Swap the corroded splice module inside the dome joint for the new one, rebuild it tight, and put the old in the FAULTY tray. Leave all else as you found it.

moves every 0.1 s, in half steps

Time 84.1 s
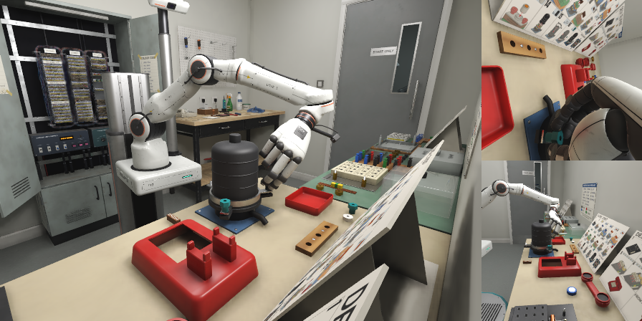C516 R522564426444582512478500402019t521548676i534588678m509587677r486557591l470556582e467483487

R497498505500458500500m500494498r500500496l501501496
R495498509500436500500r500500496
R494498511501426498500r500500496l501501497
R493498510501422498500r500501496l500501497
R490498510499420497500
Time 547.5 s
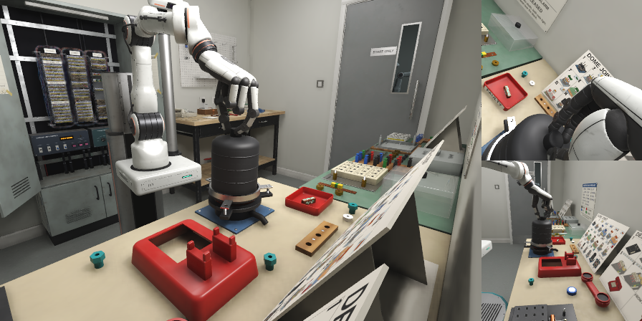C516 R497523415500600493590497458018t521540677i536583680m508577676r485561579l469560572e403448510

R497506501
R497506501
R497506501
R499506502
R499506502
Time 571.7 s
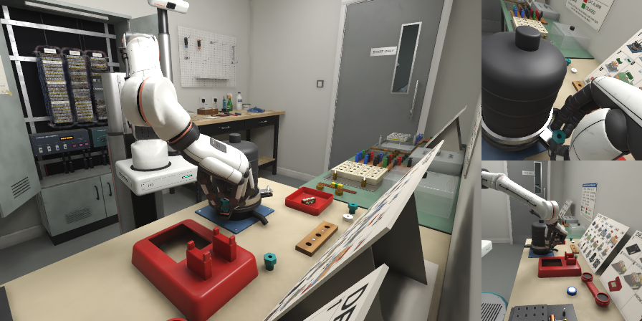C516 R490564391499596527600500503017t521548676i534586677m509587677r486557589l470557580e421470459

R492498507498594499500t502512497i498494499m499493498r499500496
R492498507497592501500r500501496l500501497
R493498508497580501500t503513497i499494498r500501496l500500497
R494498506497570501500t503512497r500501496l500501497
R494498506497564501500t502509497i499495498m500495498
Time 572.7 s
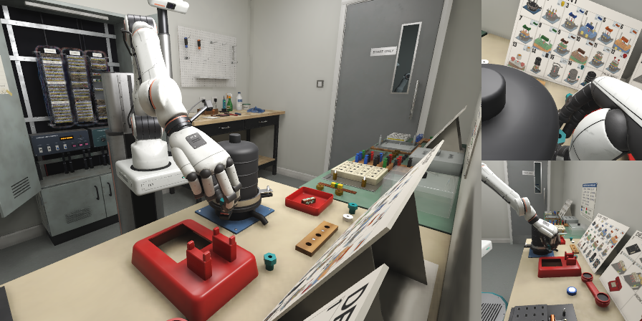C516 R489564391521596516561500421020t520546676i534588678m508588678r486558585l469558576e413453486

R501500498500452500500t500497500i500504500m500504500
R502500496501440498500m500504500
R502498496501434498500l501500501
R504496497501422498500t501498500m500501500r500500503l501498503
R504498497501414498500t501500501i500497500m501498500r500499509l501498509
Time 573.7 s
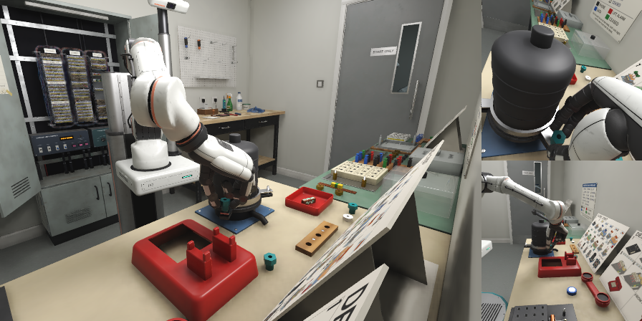C516 R490564391492597523595500532020t521545677i534587679m509587678r486557593l470556585e426477452

Rt500506498i499496498m500499499l500500499
R495500502502518501500t500513497i498494498m500497498r499501497l500500497
R492498502502552501500t501518495i498491497m499495497r500500496l501500496
R492496502500580500500t501516495r500500496l501501496
R491498504500590500500t502515496m499493497r500500496l501501496
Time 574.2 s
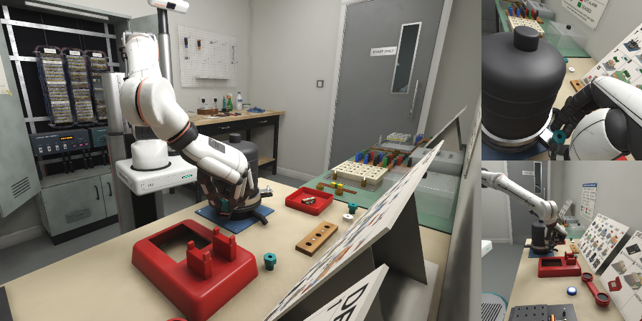C516 R490564391500596527600500499017t520547676i534586678m509587678r486557590l470556581e421469460

R493496505497592501500t503515496r500500496l501501496
R493496505497588501500r500501496
R492498507497580501500r500501496l500501497
R494498506497570501500
R494496506497558501500t502509497i499494498m500495498
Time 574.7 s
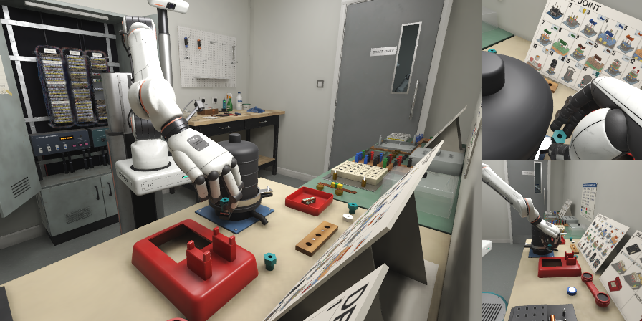C516 R489564391519596520572501430017t521548676i534586678m508587678r486558584l470558576e414455482

R495496504497534501500t500502500i500498500m500499500r500500501l501499501
R496498503t500499500i500501500m500501500r500499502
Rt500498500m500501500
R499498502499494502500t500498500i499502500m500502500r500500501l500500501
R500498500499470502500t500497500i500502500m500502500
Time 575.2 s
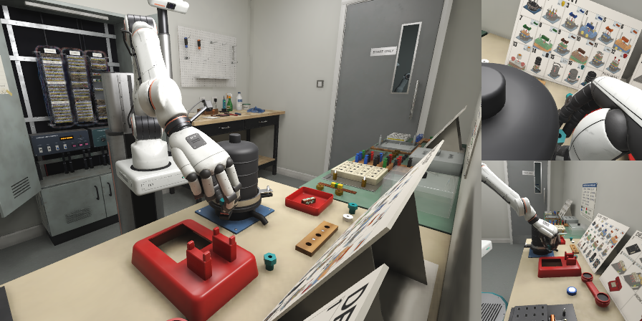C516 R489564391521596516562500421022t520545677i534588679m509589678r487557585l470557577e413453486

R501498498500448500500t500495500i500505500m500505500r500500502l500500502
R500498496501440498500i500504499r499500504l500500502
R502498496501432498500t501498500i499502499m500501500r499501505l500499502
R504498497501420498500r499501505l500500502
R505498496501410498500t501504500i500496500m500497500r500500505l501499505
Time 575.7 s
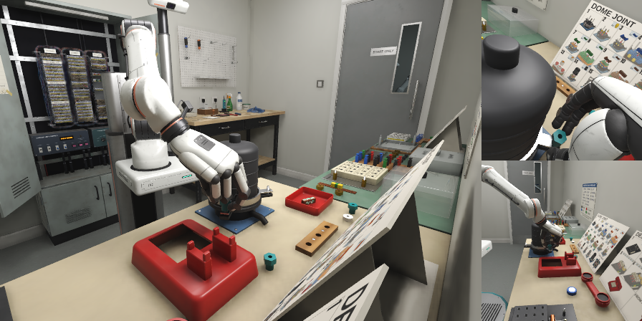C516 R489564391507597524595500470030t521541677i533593678m509592678r486557591l469556580e417461469

R505500498503410499500t500506500m500495500l501499505
R505500498503410499500t500505500i500496500m500495500
R504500500503434499500t500504500i500495500m500495500
R502498501504470500500t500504500i500495500m500495500
R498498504t500500499i500499500m500499500
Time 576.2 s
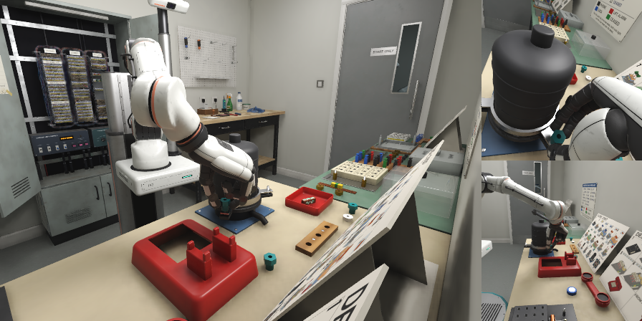C516 R490564390492597523594500533019t521546677i534587678m509586678r486557594l470555585e426477452

Rt500506498i499499499m500497498r500500498l500501499
Rt501511496i499496498m500495497r500500496l501500496
Rt502515496i499494498m500493497r500500496l501501496
Rt502513496r500500496l501501496
R496498503500522500500m500493497r500500496l501501496
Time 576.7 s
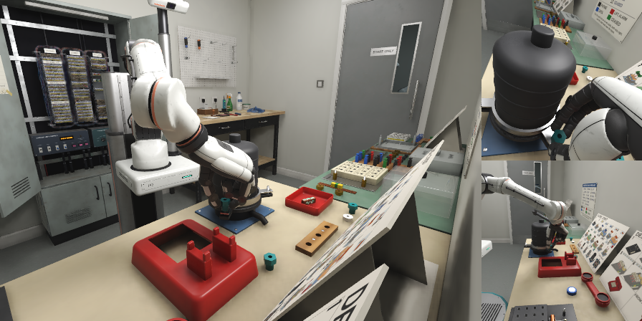C516 R490564391492597524594500533016t521549676i534586678m508586678r486557590l470556580e426478452

R496498503500556500500r500500496
R494496503500580500500r500501496l500501497
R491496504498590499500r500501496l500501497
R492496507497592501500
R492496507497588501500r499501496l500501497
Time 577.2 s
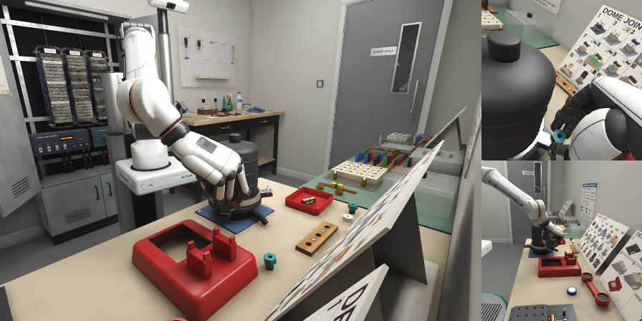C516 R489564391509596525594501465016t521549676i534586678m509586678r486558584l470558575e417461470

R494498506497576501500
R494498506497570501500
R494496506497558501500t501507498i499497499m500495498
R497496505497532501500t500501500i500499500m500499500r500500501l500500501
Rt500499500i500501500m500501500
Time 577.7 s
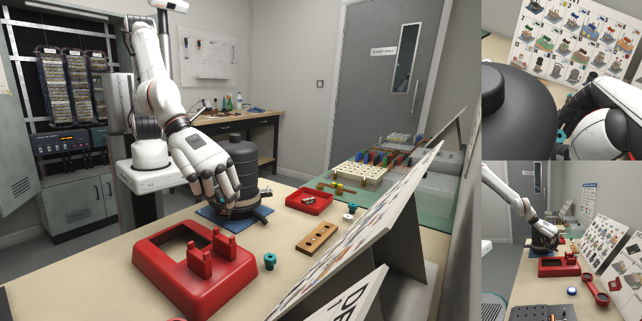C516 R489564391521596517561500421017t521548676i534587678m509587678r486558581l469559573e413453486

Rt500498500i500501500m500501500
Rt500498500i500502500m500502500
Rt500498500i500502500m500502500
Rt500498500i500503500m500503500
Rt500498500
Rt500498500r500499503l501499502
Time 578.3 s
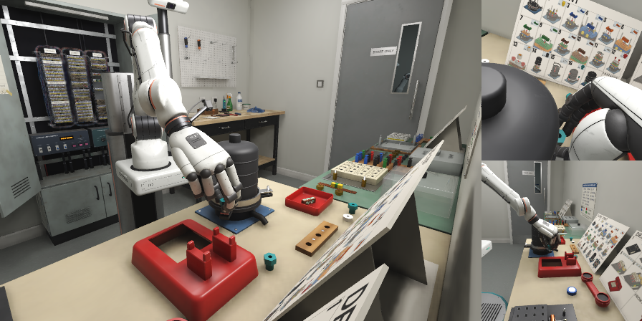C516 R489564391521596516561500421025t521545676i534591678m509591678r486558582l469559574e413453486

Rt501497501r500500505l501498505
Rr500499505l500499505
Rl500500504
R500498500500490500500t500499500r500500503l500500504
R501498498500466500500r500500503l500500502
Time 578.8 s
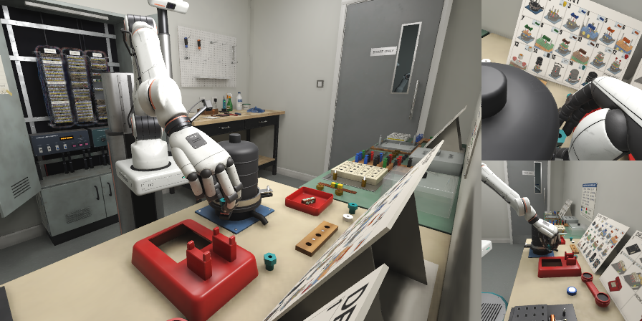C516 R489564391520597517564500423029t521542677i534592678m509592678r486557588l469557581e413453486

R502498496500444500500r500500503l500500502
R500500496501434498500r500500503l501499502
R502500496501426498500r500500503
R504498497501414498500
R505498498501408498500t500505500i500495500m500495500l501499501
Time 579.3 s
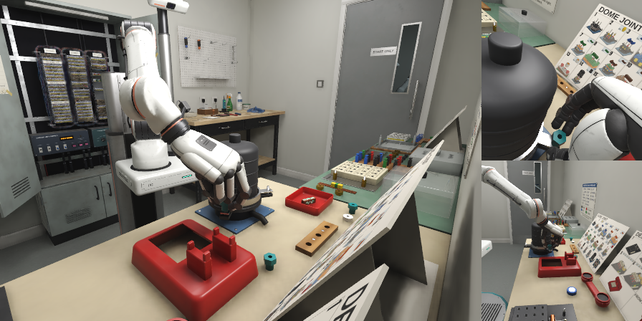C516 R489564391505597524597500478029t521541677i534592678m509592678r486557593l470556584e418463467

R505500498503412499500
R504500500504420500500i500495500m500495500
R502500501504450500500t500504500i499494500m500498500
Rt500499500i499497500m501500500
Rt500505499i499497499m500498499r500501499l500500499
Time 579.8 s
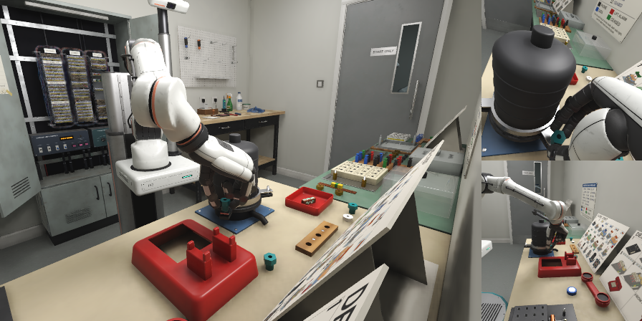C516 R490564391492597524594500533020t521545677i534586679m509587678r486557593l470555584e426478452

R496500503502508501500t501511497i499495498m500495498r500500496l500500497
R495500502500538500500t502516495i499493497m499492497l501500496
R492498502500570500500t502514496r500500496l501501496
R491496504500588500500t502515496i499492498m500492497r500500496l501501496
R491496504498592499500t502514496r500500496l501501496
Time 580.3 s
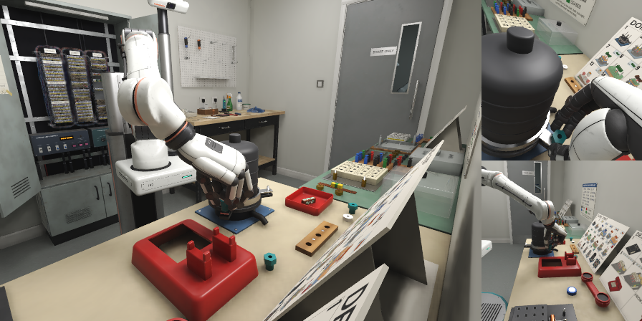C516 R489564391502596527600500490017t521547676i534586678m509586678r486557588l470556579e420467462

R492496507497592501500r500501496l500501497
R492498507497584501500r500501496l500501497
R493498508497572501500
R493498508496566503500t502512497i498493498m499493498r499501497l500501498
R495498504496542503500t501505499i499497499m500497499r499500500l501500500
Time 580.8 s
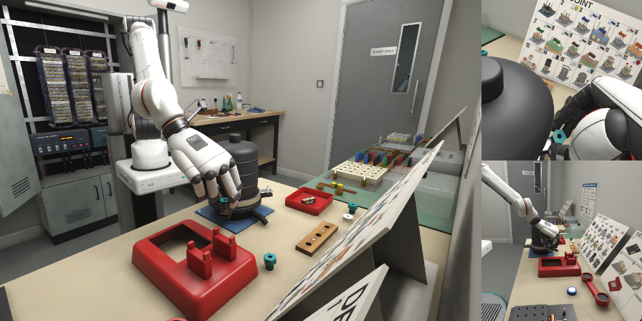C516 R489564391520596518567500425017t521547676i534586679m509587678r486558583l470558575e413454484

R496498503497516501500t500499500i500500499m500500499r500500502l500500501
R496498503499504502500t500499500i500501500m500501500
Rt500498500i500502500m500502500
R499498502500480500500t500498500i500502500m500502500
R501498498500456500500t500495500i500504500m500504500l501499501
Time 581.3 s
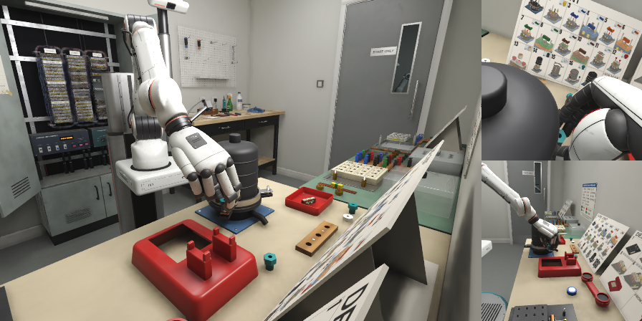C516 R489564392520597517565500424023t521545676i534589679m509590678r486558585l469558576e413454485

R502500496500442500500t500496500i500504499m500504499r500500503l500499502
R502498496501436498500i499503499m500502499r500498504l500500504
R504498497501424498500t501499500i499501500r500498504l500500504
R505498496501412498500t501502500m500499500r499500507l501499506
R505500496504410497500t501505500i500496500m500496500
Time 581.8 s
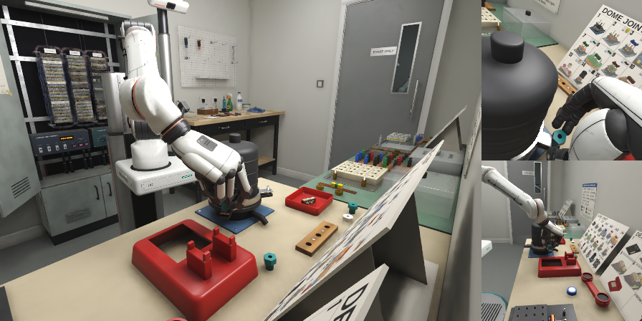C516 R489564391505597524598500480030t521541676i533593678m509593677r486556590l469557581e418463466

R505500498504410497500i500494500
R504500500503422499500t500504500m500496500
R504498502502456501500t500504500i500495500m500496500
R499498502i500499499m500496500
R498498504503500499500t499500500i500498500m499500500
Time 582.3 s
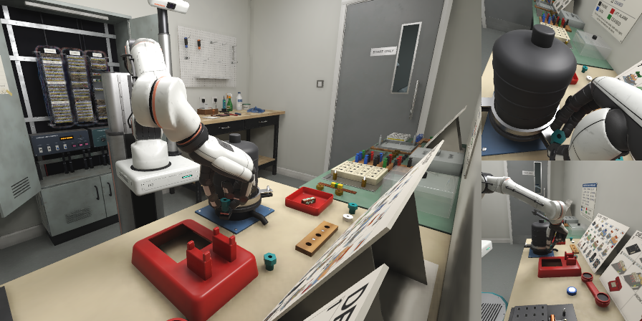C516 R490564391492597523594500533019t522547677i534587678m509588678r486557594l470556584e426477452

R496498503503514499500t500505498i499496499m500498499r500501498l500500499
R495498502502546501500t501511496i499493498m500495497r500500496l500500496
R492498502500574500500t502514495i499493497m500494497r500500496l501500496
R491496504498588499500t502513496r500500496l501501496
R493496505497592501500t503513497i499493498m499494498r500500496l501501496
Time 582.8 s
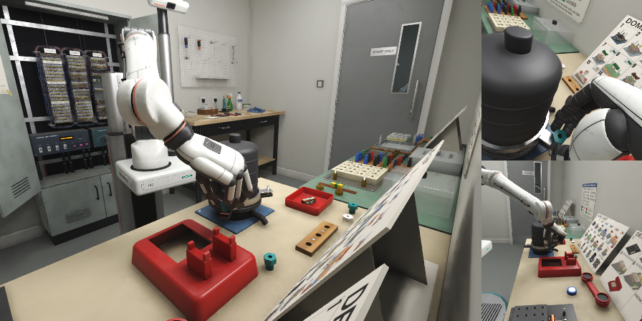C516 R489564391504596527599500486016t520549675i534586677m509587677r486557589l470556580e419466463

R493496505497590501500t503512497r500501496
R493496505497578501500r500501496l500501497
R494496506497570501500r500501496l500501497
R494496506497562501500t502509497i499494498m500495498
R495496504497540501500t501503499i499498499m500499499r500500501l501499501
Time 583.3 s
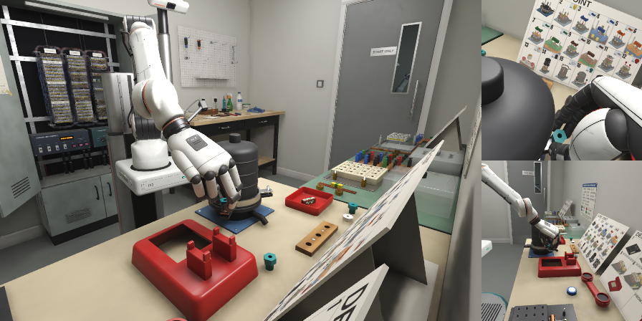C516 R489564391520596518566501425016t521549676i534586678m508587677r486558583l469558575e413454484

Rt500499500i500501500m500501500r500499503l500499502
Rt500499500i500501500m500501500
R497498501497498501500t500498500i500502500m500502500r500500501l500500501
R500498500497476501500t500498500i500502500m500503500
R501498498500452500500t500497500i500503500m500503500
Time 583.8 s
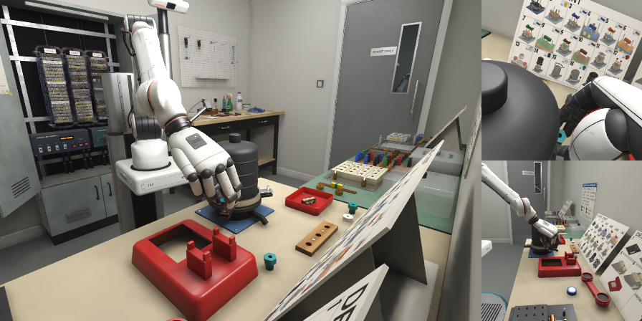C516 R489564392520597517566500425022t521546676i535589678m508590677r486557586l469557577e413454485

R502498496500440500500m500503500
R502498496501434498500t500497500m500501500r500500501l501500501
R504498497501422498500t500497500i499501500r500500503l501499503
R505500496503414499500t501500501i499497500m501499501r500500508l501498507
R505500498503408499500t501503501i499495500m501497501
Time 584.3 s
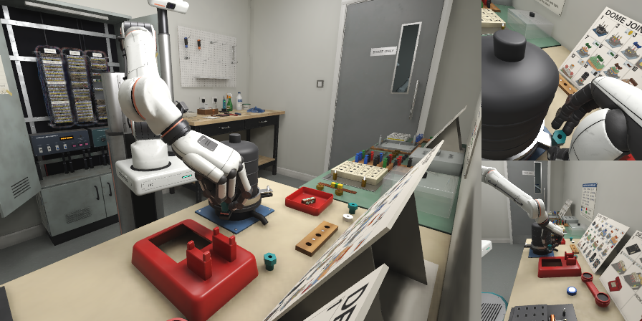C516 R489564391504597524599500483028t521542676i534591678m509592677r486557590l470556581e419464465

R504500500503410499500i500495500m500496501
R504498500503428499500t500505500i500494500m500495500
R502498501504464500500t500505500i500494500m500494500
Rt500501500i500499500m500494500
R497500501t500503499i499497499m500498499
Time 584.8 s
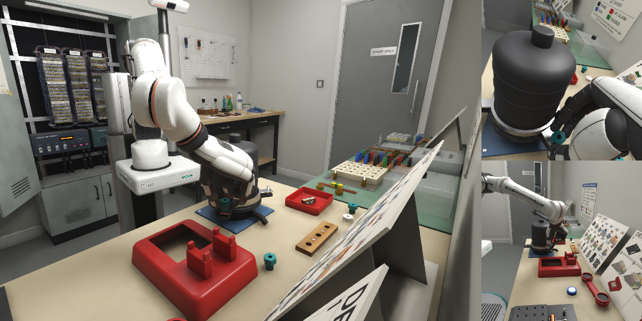C516 R490564391492597524595500532019t521546678i534586679m509587679r486557594l470555585e426477452

R496500503502518501500t501509497i499494497m500496497r500500498l500501498
R495500502500552500500t501515495i499491497m499494496r500500496l501500496
R492498502500580500500t502517495i499491497m499493497l501501496
R489496503498590499500r500500496l501501496
R491496504497592501500i498492498m500492497r499500496l501501496
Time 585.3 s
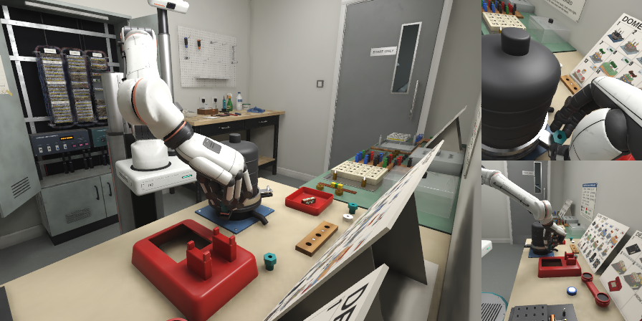C516 R490564391504596526598500483017t520547676i535584678m509587678r486557590l470556580e419465464

R491498504497588501500r499500496
R493498505497578501500r500501496l500501497
R493498508497568501500i498491497r500501496l500501497
R494498506497560501500t502510497i499494498m500494498r500500498l500500498
R495498504497534501500t500502500i500499500m500499500r500499501l501499501
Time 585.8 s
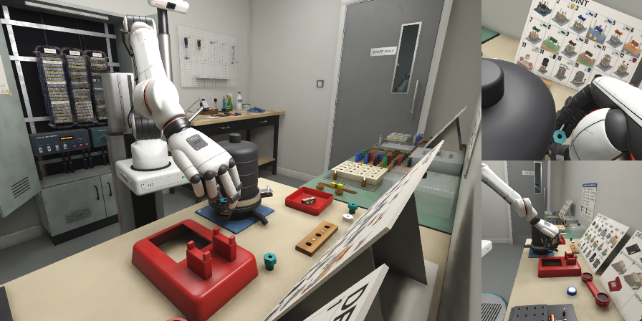C516 R490564391521596518564500423017t520547676i534585678m509587678r486557584l470557575e413454485

Rt500499500i500501500m500501500r500499503
R496498503499502502500t500498500i500501500m500501500l501500502
R497498501499494502500t500498500i500502500m500502500
R498498499500472500500t500498500i500502500m500502500
R499500497500450500500t500496500i499506499m500504499r499500502l500499502
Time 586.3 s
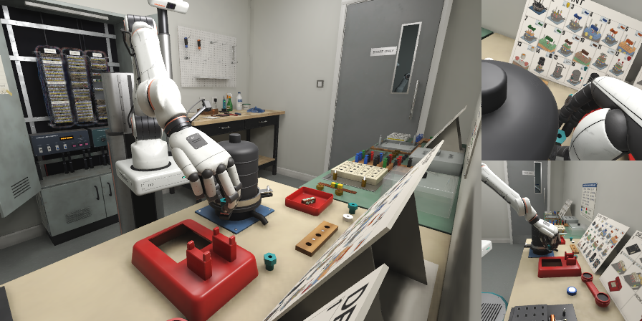C516 R489564391519597517567500426023t520545677i535588679m509590679r486556587l470557578e413454484

R502498496501440498500t501496500i499506499r500500503l500498503
R504498497501430498500i499504499m500501500r500501505l500499505
R504498497501418498500t501499500i500501500r500501505
R504498497501412498500t501505500i500497500m500497500l500500504
R505498498503410499500t500506500i500496500m500494500
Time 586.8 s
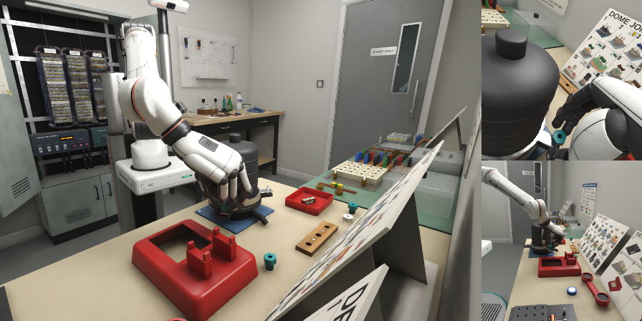C516 R489564391503597524599500487029t521542677i534593678m509592678r486557593l470555583e419465464

R505500498503410499500i500495500r500500501
R504500500503436499500t500504500i500495500m500495500
R502500501504470500500t500504500i500495500m500499500
Rt500500499i500499500m500499500
Rt500506498i499498499m499496498r500500499l501501499
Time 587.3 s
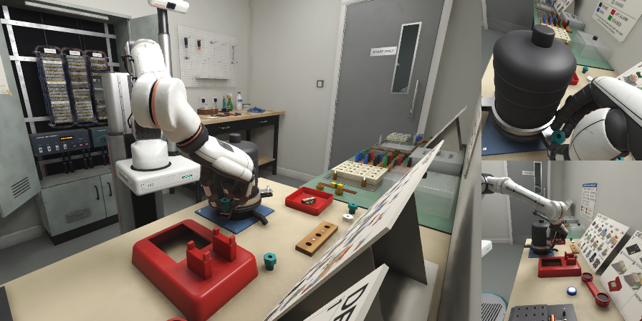C516 R490564390492597524594500534019t521547677i534588678m509587678r486557594l469555585e426478451

Rt501511496i499496498m499493497r500500496l501501496
Rt501515496i499493498m499492497
Ri499494498r500500496l501501496
R496498503500522500500t501511497i499495499m500494498r500500496l501501496
R494498503500556500500t501508498i499497499m500495498r500500496
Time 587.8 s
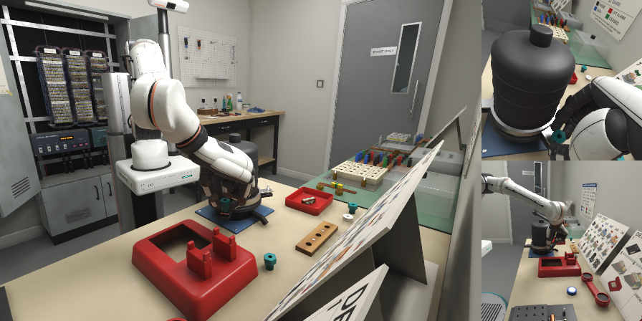C516 R490564391493596525596500527016t521548676i534587678m508585678r486557588l470557579e425476453

R494496503500580500500t501510497i499496499r500501496l500501497
R491496504497590501500t501512497m500494498r500501496l500501497
R492498507497594501500t502513496i499494498m500493497r499501496l500501497
R492498507497588501500r499501496l500501497
R493498508497576501500l500501497
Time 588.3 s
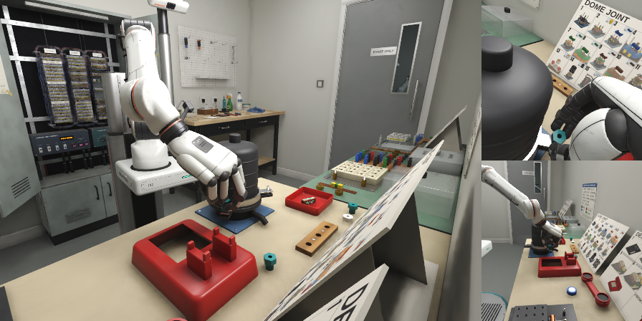C516 R489564391513596524587501451016t521549676i534587678m508586678r486558582l470558574e416459474

R494498506497570501500r500502498
R496496507497558501500t501507498i499497499m500496499r500501499
R497496505497530501500t500501500i500499500m500499500r500500501l500500501
Rt500499500i500501500m500501500r500499501
Rt500498500i500501500m500501500r500499501
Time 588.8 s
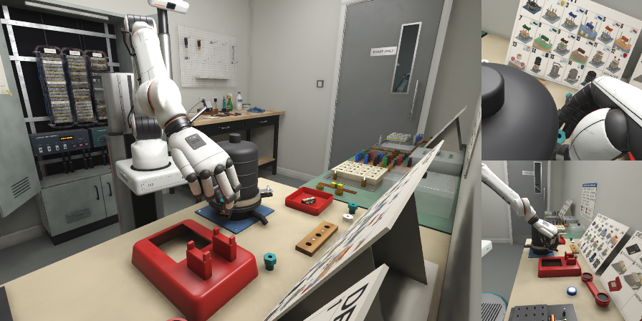C516 R489564391521596516561500421019t521547676i534588678m509587678r486559581l469559573e413453486

R499498502499500502500t500498500i500502500m500502500
Rt500498500i500502500m500502500
Rt500497500i500503500m500504500
hold
Rt500497500i500501500r500499503l500499502
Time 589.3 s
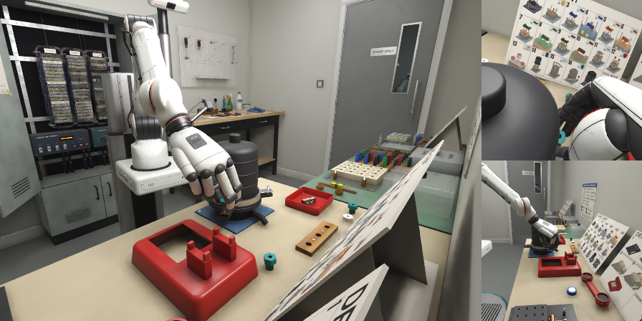C516 R489564391521597516561500421026t521544676i534592678m509591678r486558582l469559574e413453486

Rr500497504l501497507
Rt500498500r500499508l501499505
Rl501499503
R497498501500490500500r500500504l500500502
R500498500500464500500r500500503l500500502
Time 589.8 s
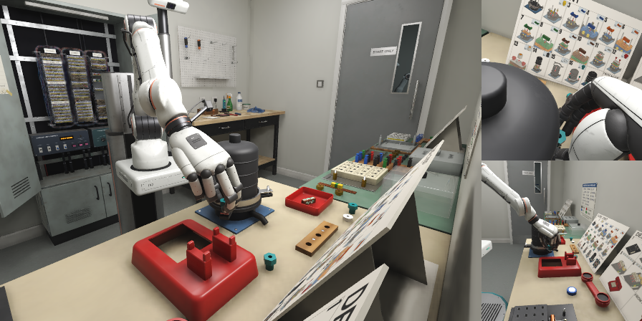C516 R489564391520597516563500422029t521542676i534592678m509592678r486556590l469557580e413453486

R502498496500444500500r500500503l500500502
R503500495501434498500l500500502
R502498496501424498500r500501502l501500502
R504498497501414498500
R505498496502410496500t501504501i500495500m500494500l501499502
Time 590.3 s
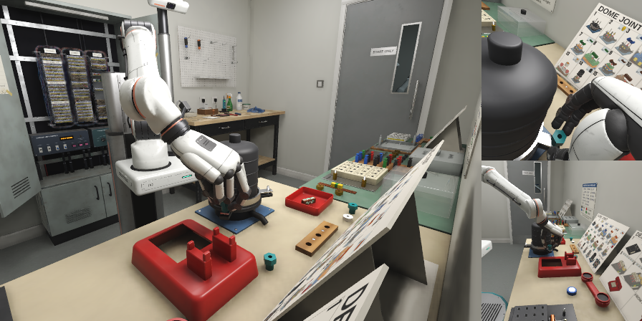C516 R489564391505597524597500477029t521542676i534592678m509592678r486557593l470557583e418463467

R505500498504410497500
R504500500503418499500t500504500i500495500m500494500
R504500502502450501500t500506500i500495500m500500499
Rt500501500i500495500
Rt500506498i499498499m500497499r500500499
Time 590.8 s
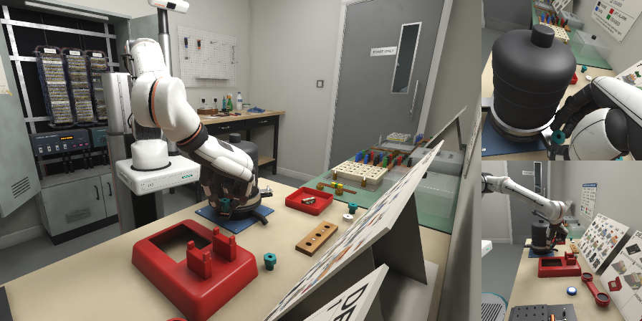C516 R490564391492597523595500532020t521546677i535586679m509588678r486557594l470556584e426477452

R496500503503508499500t501510497i498495498m500493498r500500496l500500496
R495500502502538501500t501511497l501501496
R492498502500570500500t502511497i499495498m500494498r500500496
R491498504500588500500t502512496i499494498m500494498r500500496l501501496
R491498504498592499500t502514496m500493498r499500496
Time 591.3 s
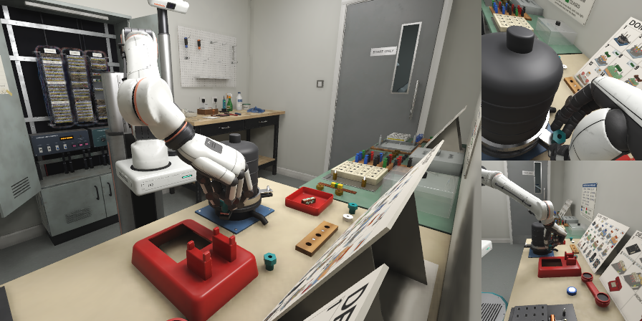C516 R489564391503596527599500489018t521547676i534586678m509586678r486557589l470557580e420466462

R492498507497590501500i499493498m500492497r499500496l500501497
R492498507497580501500r500501496l500501497
R494498506497570501500r500501496l500501497
R494498506497566501500t502512497i499494498m499493498
R496498507497544501500t501505499i499498499m500497499r499500500l500500501
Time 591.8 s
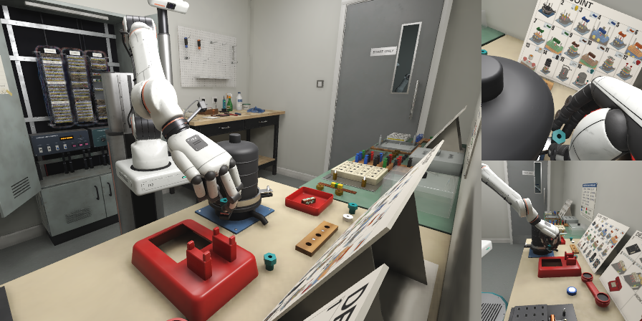C516 R489564391520596518566500425018t521547676i534586678m509586678r486558582l469558575e413454484

Rt499500500i500501500m500501500r500499503
R498498504499504502500t500499500i500501500m500501500
R497498501499500502500t500498500i500501500m500502500
R500498500499480502500t500497500i500502500m500502500
R501498498500456500500t500496500i500504500m500504500
